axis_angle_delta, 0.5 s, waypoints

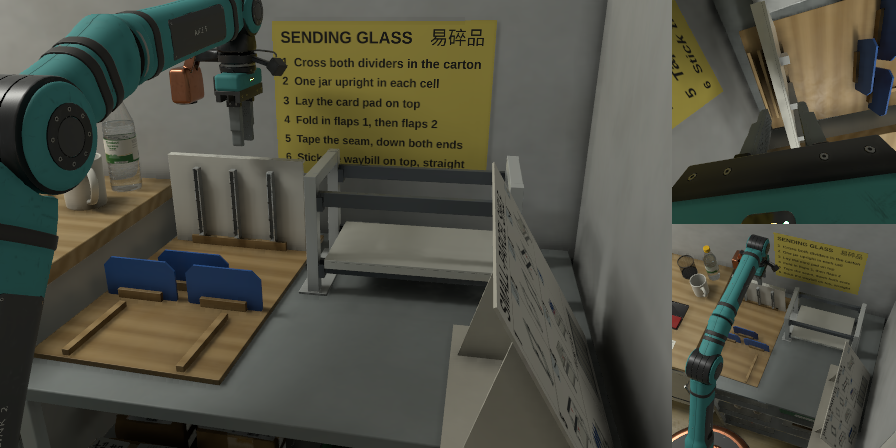R 820 330 230, -1 -1 -100, -91 -42 1, 36. Base. Camera 34 -552 509, 71 60 -36, 64 -77 -2

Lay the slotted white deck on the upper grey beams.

position: 0.0 0.0 -7.4; rotation: 0.96 -0.11 0.26 0.3
base: 0.0 0.0 0.0
